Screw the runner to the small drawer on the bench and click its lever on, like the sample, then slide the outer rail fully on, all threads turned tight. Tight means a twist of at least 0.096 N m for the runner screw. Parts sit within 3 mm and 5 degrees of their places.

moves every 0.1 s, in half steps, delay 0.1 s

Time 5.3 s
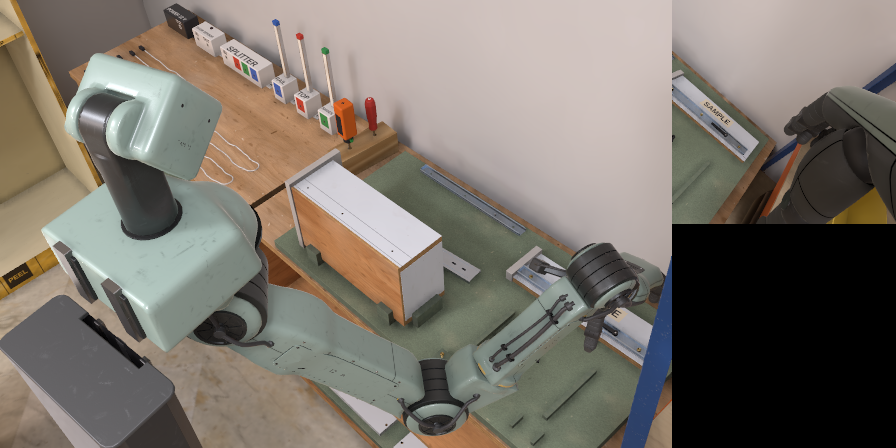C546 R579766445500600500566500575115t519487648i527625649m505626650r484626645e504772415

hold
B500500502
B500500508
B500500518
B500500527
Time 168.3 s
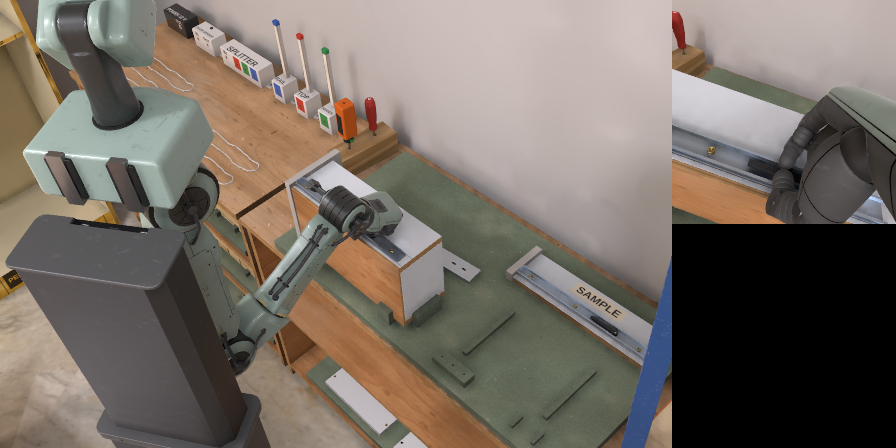C546 R478812547475593525581506559000t523543629i525565630m508553578r486551569e409799466

R500500500t500499500i500501500
hold
Rt500498500i500502500
Rt500498500
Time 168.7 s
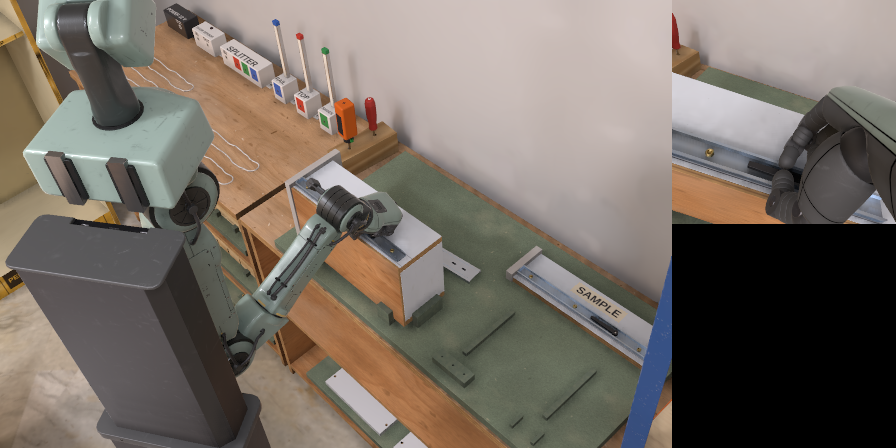C546 R478812547475593526581506558000t523542629i525566630m508553578r486551569e409799466

Rt500496500i500503500
Rt500493500i499507500m500499503r500499503
Rm500499507r500499506
Rt500497500m500500507r500499507
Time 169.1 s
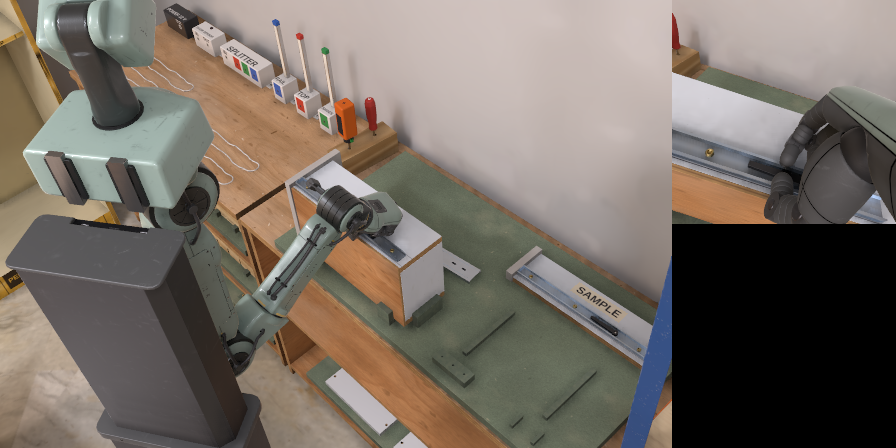C546 R478812547475593526581506558006t523537629i525572630m508553580r486550571e409799466

R500498500t499500500i499502500m500500507r500499506
R502484498500498498500m500500505r500499505
R503472495499494494500t500501500i499500500
R504470491499486487500t500503499i500497499m500500499r500500499
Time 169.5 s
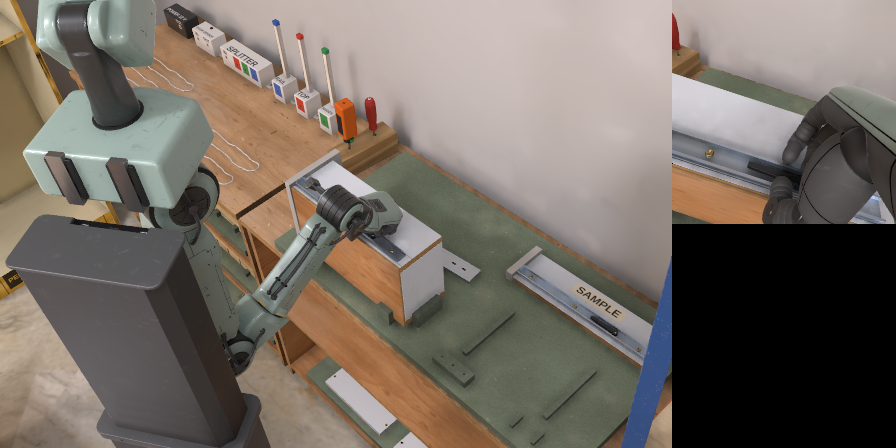C546 R478810547476594525581505559008t522536629i524575630m508552589r487548579e410799467

R505474489498478481500t500501500i500500501m500500501r500500501
R505474485499474475500t500502499i500498499m500501500r500500499
R506472483500470473500t500501500i500501500m500500502r500500501
R506474483498470473500i500501500m500500501
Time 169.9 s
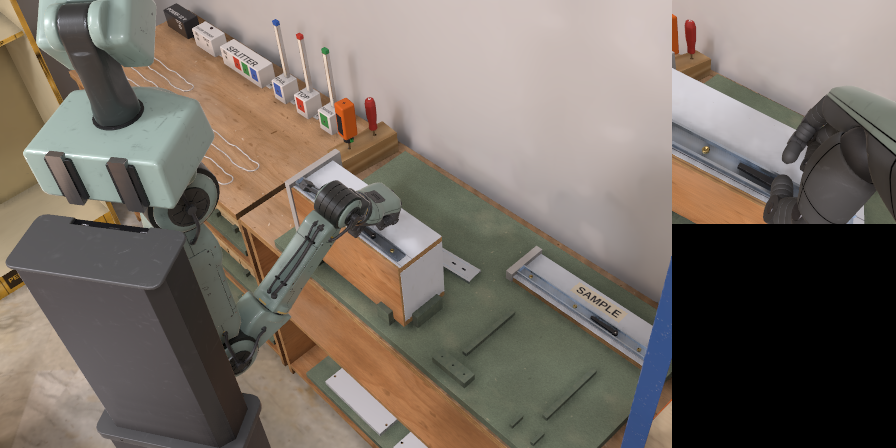C546 R480804544487597521570493572006t522538628i524573630m508553589r487548579e410799466

R506474483498470473500r500500501
R505476485499472475500
R505478487499476477500
R504484491500482484500
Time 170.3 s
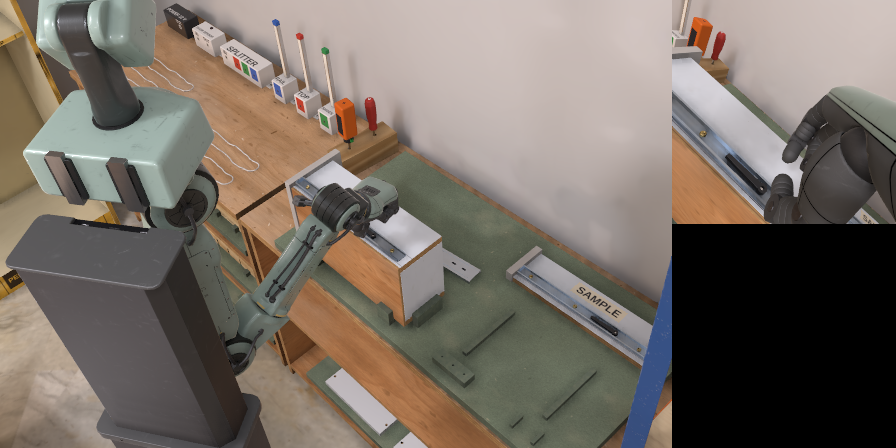C546 R482799540503598519550482585006t522538628i524574630m508552590r487548580e409799466

R504490493498486489500
R501496496499492494500
hold
R500500500
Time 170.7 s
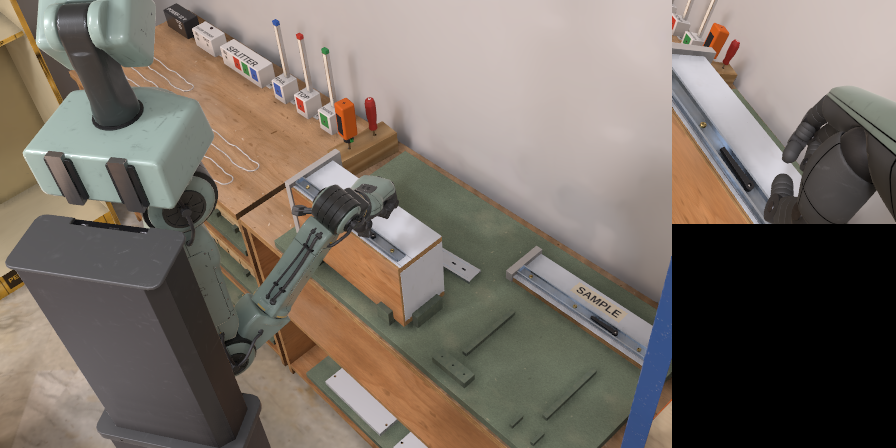C546 R482797539509598519540479589006t522538628i524574630m508552590r487548580e409799467

hold
Ri500501501
Rt515507503i499512506m500501503r500500502
Rt541525499i498540512m498514538r500499519
Rt553545486i504573499m496566560r496530556
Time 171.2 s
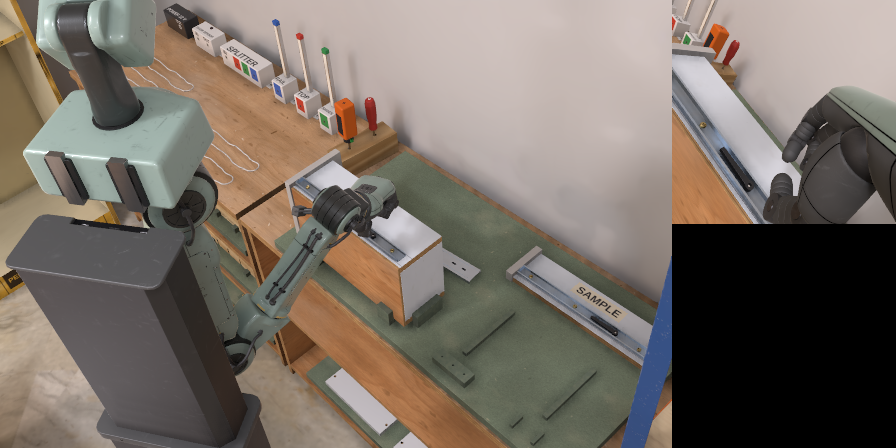C546 R482797539509598519541479589006t532542631i523583636m508552594r487548582e409799467

Rt540559470i508572484m498618531r492592554
Rt508560462i510550475m500611488r492615516
Rt490542470i508522484r496584482
Rt489519485i504505496m501512490
